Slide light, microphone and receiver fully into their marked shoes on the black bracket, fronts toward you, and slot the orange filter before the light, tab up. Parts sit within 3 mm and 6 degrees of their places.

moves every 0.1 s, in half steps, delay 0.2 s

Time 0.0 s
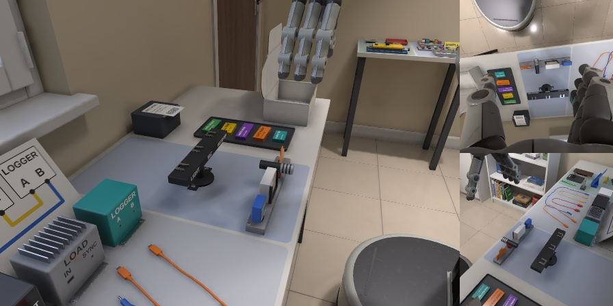C530 R544540411500600500451500413152t500408676i530590678m500590678r470590678e626422435

hold
B505500500
B518500500
B533500500
B545500500
B549500500
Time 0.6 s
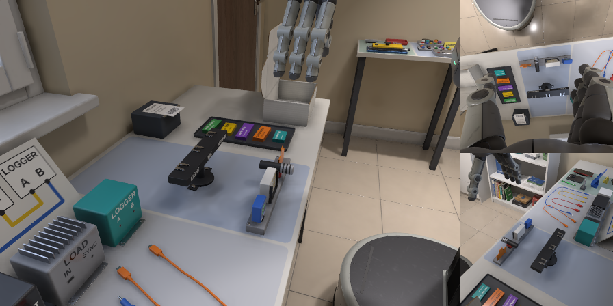C530 R540539413500600500451500413152t500408676i530590678m500590678r470590678e623422437

B545500500
B534500500
B519500500
hold
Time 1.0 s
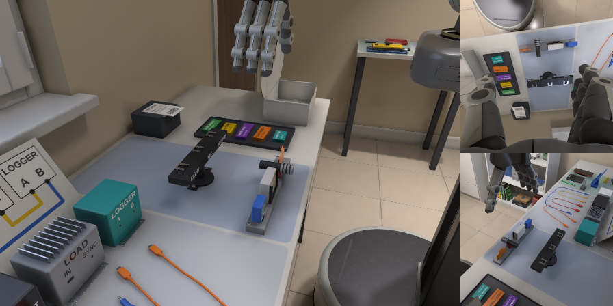C530 R521540424500600500451500413152t500408676i530590678m500590678r470590678e606422447

hold
hold
hold
hold
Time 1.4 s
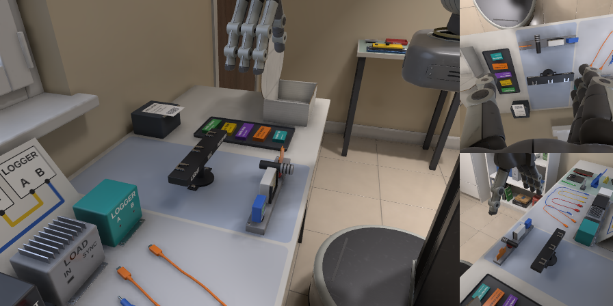C530 R520540425500600500451500413152t500408676i530590678m500590678r470590678e602422449

hold
hold
hold
R502506496500506500500t500505500i500495500m500495500r500495500
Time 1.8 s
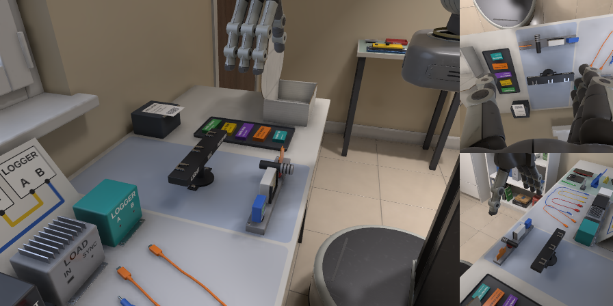C530 R519540425500600500451500413152t500408676i530590678m500590678r470590678e602422449

R502510490500514500500t500512500i500488500m500488500r500488500
R502518484500522500500i500489500m500489500r500489500
R503524477499528502500t500510499i500490499m500490499r500490499
R503526476499532502500t500508499i500490499m500490499r500490499
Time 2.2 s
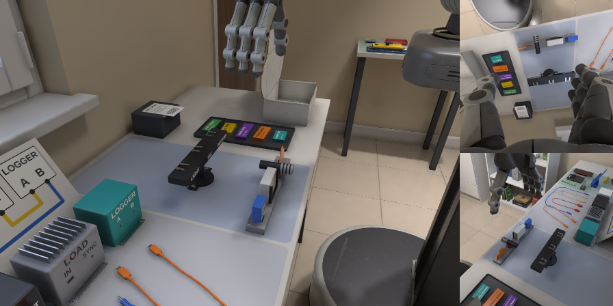C530 R520541423500600500445500417142t500416677i530581679m500581679r470581679e601422449

R503526476499534502500t500507500i500489500m500489500r500489500
R503528476500534500500t500506500i500488500m500488500r500488500
R504528474500534500500t500507500i500488500m500488500r500488500
R504526474499534502500t500508500i500488500m500488500r500488500
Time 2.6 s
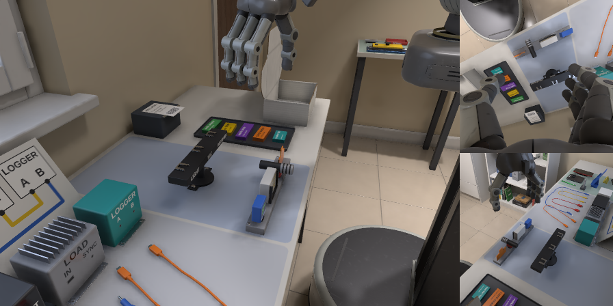C530 R520547418499600500426499433120t500425676i530568678m500568678r470568678e599423446

R505526476499534502500t500508499i500488500m500488500r500488500
R505526476499534502500t500509499i500495500m500495500r500495500
R503528476499534502500t500510500i500495500m500495500r500495500
R502530475499534502500t500510500
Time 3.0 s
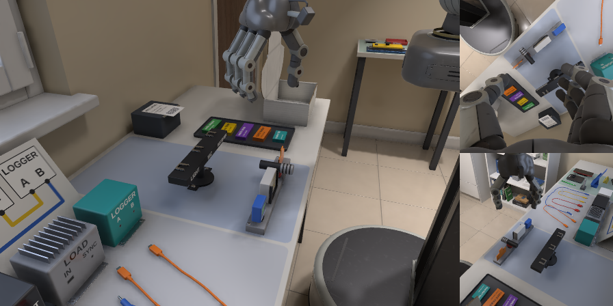C530 R521553413499600500411499455097t500434676i530554678m500554678r470554678e595425443

R503532476499534502500t500501500i500498500m500498500r500498500
R505536478499534502500t500510500i500493500m500493500r500493500
R502542479499534502500t500504500i500499500m500499500r500499500
R503550477499532502500t500505500i500501500m500501500r500501500
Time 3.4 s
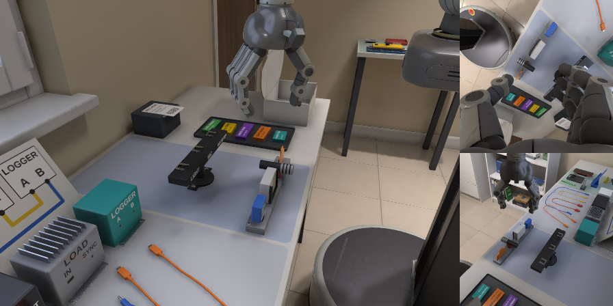C530 R522560407498600500402498480086t500441676i530551678m500551678r470551678e592427439

R504556480499532502500
R504562480499534502500
R503566482499534502500
R502566484499532502500
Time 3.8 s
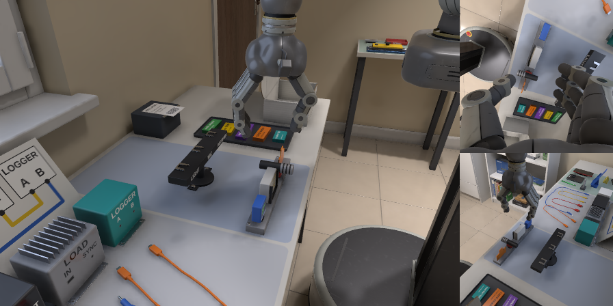C530 R522572403497600501400497506080t500446676i530550678m500550678r470550678e587431433

R502560486499530502500
R502544490499522502500
R503530493499514502500
R501514498
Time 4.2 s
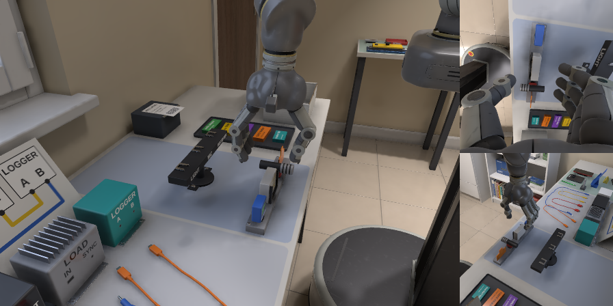C530 R523586399497600501404497529080t500447676i530550678m500550678r470550678e580438426

hold
hold
hold
R500510500498500499500t500504500i500496500m500496500r500496500
R500522500t500512500i500488500m500488500r500488500
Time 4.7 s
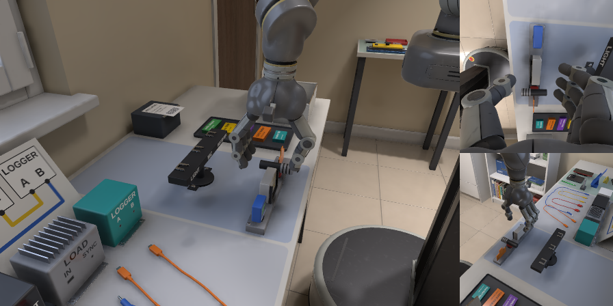C530 R523589398496600501406496533080t500447676i530550678m500550678r470550678e578440423

R500532500t500512500i500488500m500488500r500488500
R500538500t500512500i500488500m500488500r500488500
R501540503t500512500i500488500m500488500r500488500
R501540503t500512500i500488500m500488500r500488500
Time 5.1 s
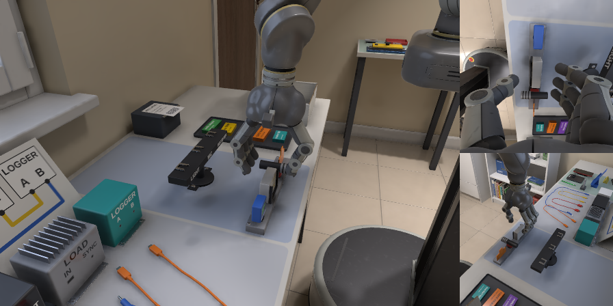C530 R523593398497600501406497533063t500455676i530542678m500542678r470542678e575442423

R502538501t500513500i500488500m500488500r500488500
R500536500t500513500i500488500m500488500r500488500
R500528500t500513500i500489500m500489500r500489500
R500520500t500507498i500496499m500496499r500496499
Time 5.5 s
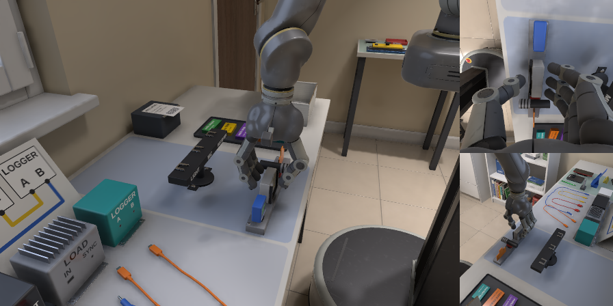C530 R523602399497600501406497533036t500468676i530528678m500528678r470528678e571448421

Rt500503500i500497500m500497500r500497500
Rt500507498i500496499m500496499r500496499
R502502501t500513496i500492498m500492498r500492498
Rt500519492i500489496m500489496r500489496
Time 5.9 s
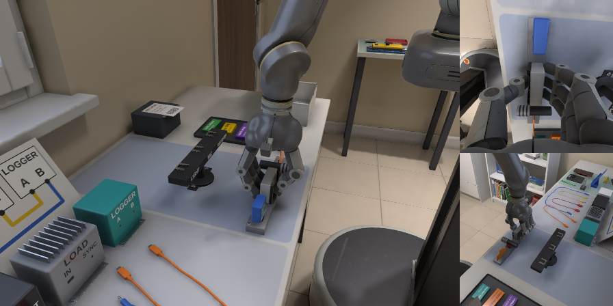C530 R523606399497600501406497533019t500478676i530520678m500520678r470520678e568451420

R502498501t500516493m500490496r500490496
R502484501t500514494i500491497m500491497r500491497
R500464500t500513495
R494440500r500492497
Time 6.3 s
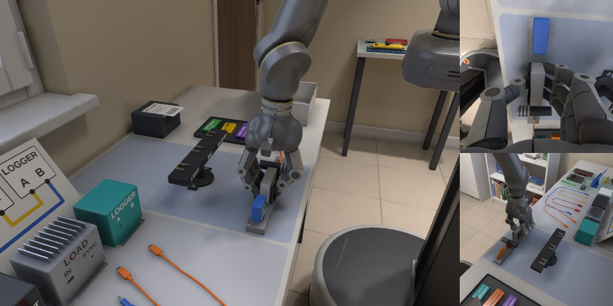C530 R523606399497600501406497533016t500479675i530519678m500519678r470519678e568451420

R483426500m500492497
R461426501
R439436501502500501500
R419458502
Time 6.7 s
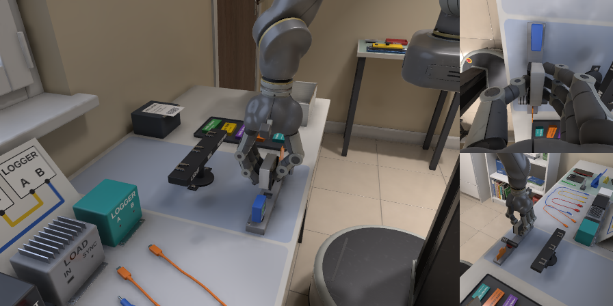C530 R521595398496600501406496533017t500479676i530519678m500519678r470519678e574444423

R411480501501500503500
R406494503
R406498503501500503500
R412502503
